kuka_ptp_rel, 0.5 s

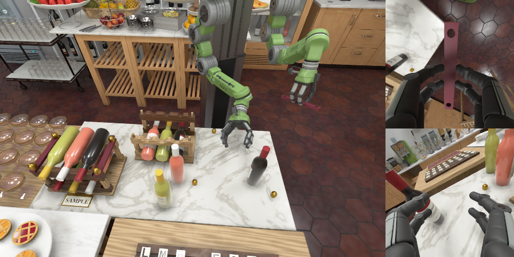R joints -10 -42 58 78 104 58 -16, 549 -283 149, 78 -53 -34, -63 -69 -36, 77, tips 18 -47 146, 18 46 147, -18 47 147, -18 -46 146. L joints -17 -16 75 73 113 156 51, 497 68 244, 26 -8 -96, -17 98 -13, 19, tips 18 18 144, 18 -18 145, -18 -18 145, -18 18 145. Torso joints 742. Base. Camera 979 -653 809, -64 25 -73, 36 93 0

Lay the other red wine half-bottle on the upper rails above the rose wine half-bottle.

R: PTP_REL {A1 1.97, A2 0.92, A3 -1.14, A4 -4.18, A5 4.24, A6 -18.78, A7 -8.69}
R: GRIP(77.4)
L: GRIP(4.3)
